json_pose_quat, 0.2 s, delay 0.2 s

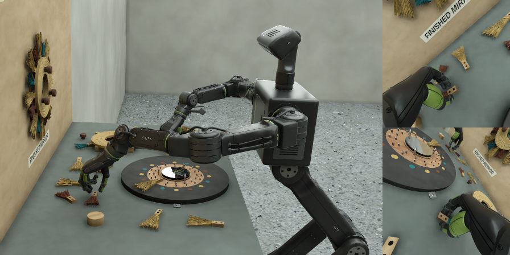R 399 -290 855, 0 0 -100, 72 69 0, 20, tips 15 29 124, 24 64 125, 6 65 125, -10 40 66, -21 39 59. L 661 165 874, 0 0 -100, -100 4 0, 20, tips 15 -29 124, 23 -65 125, 6 -65 125, -10 -40 66, -22 -39 59. Base. Camera 463 1633 1580, -7 -95 -31, -100 5 6
{"right": {"position": [0.399, -0.290, 0.855], "rotation": [0.001, -0.391, -0.920, -0.001], "gripper": 0.020, "thumb": [0.015, 0.029, 0.124], "index": [0.024, 0.064, 0.125], "middle": [0.006, 0.065, 0.125], "ring": [-0.010, 0.040, 0.066], "little": [-0.021, 0.039, 0.059]}, "left": {"position": [0.661, 0.165, 0.874], "rotation": [0.001, 0.693, -0.721, -0.002], "gripper": 0.020, "thumb": [0.015, -0.029, 0.124], "index": [0.023, -0.065, 0.125], "middle": [0.006, -0.065, 0.125], "ring": [-0.010, -0.040, 0.066], "little": [-0.022, -0.039, 0.059]}, "base": [0.000, 0.000, 0.000]}

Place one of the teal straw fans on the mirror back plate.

{"right": {"position": [0.398, -0.290, 0.854], "gripper": 0.000, "thumb": [0.015, 0.034, 0.124], "index": [0.024, 0.059, 0.125], "middle": [0.006, 0.060, 0.125], "ring": [-0.010, 0.040, 0.065]}, "left": {"middle": [0.006, -0.064, 0.125], "little": [-0.021, -0.039, 0.059]}}
